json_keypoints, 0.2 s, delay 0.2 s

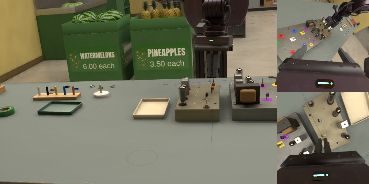R 601 -107 103, 17 -9 -98, -53 -85 -1, 8. L 517 208 266, 19 -79 -58, -77 -49 41, 110. Camera 1713 -299 422, -95 -5 -31, -2 100 -9
{"right": {"points": [581.1, -95.7, 220.8, 608.5, -95.0, 103.1, 593.8, -118.4, 102.8]}, "left": {"points": [493.4, 302.1, 335.9, 466.4, 175.7, 292.1, 566.6, 239.4, 239.3]}}

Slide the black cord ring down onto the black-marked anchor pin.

{"right": {"points": [593.3, -93.9, 211.1, 644.3, -97.8, 101.6, 634.1, -123.7, 101.4]}, "left": {"points": [493.2, 301.8, 336.1, 466.3, 175.5, 292.1, 566.6, 239.3, 239.5]}}
